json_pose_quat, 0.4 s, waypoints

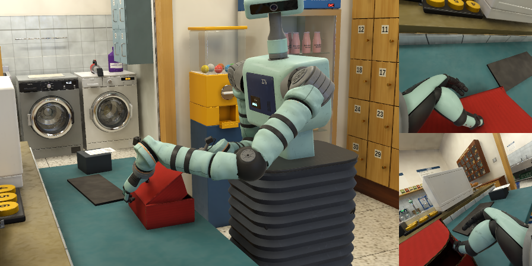R 382 -125 111, 84 44 -30, 48 -88 6, 17, tips 12 19 105, 13 59 105, 5 36 61. L 519 -8 91, -44 -71 -55, -77 -1 63, 56, tips 14 -4 105, 18 -73 105, 3 -73 105. Base. Camera 874 1444 588, -35 -91 -21, -93 37 -2
{"right": {"position": [0.382, -0.125, 0.111], "rotation": [0.124, -0.777, -0.216, -0.578], "gripper": 0.017, "thumb": [0.012, 0.019, 0.105], "index": [0.013, 0.059, 0.105], "middle": [0.005, 0.036, 0.061]}, "left": {"position": [0.519, -0.008, 0.091], "rotation": [0.475, 0.709, -0.520, 0.038], "gripper": 0.056, "thumb": [0.014, -0.004, 0.105], "index": [0.018, -0.073, 0.105], "middle": [0.003, -0.073, 0.105]}, "base": [0.000, 0.000, 0.000]}

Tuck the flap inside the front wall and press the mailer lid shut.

{"right": {"position": [0.379, -0.148, 0.136], "rotation": [0.122, -0.730, -0.360, -0.568], "gripper": 0.041, "thumb": [0.013, 0.003, 0.105], "index": [0.013, 0.075, 0.105]}, "left": {"position": [0.520, -0.008, 0.090], "rotation": [0.474, 0.708, -0.522, 0.043], "gripper": 0.055, "thumb": [0.009, -0.007, 0.105]}, "base": [0.000, 0.001, 0.000]}
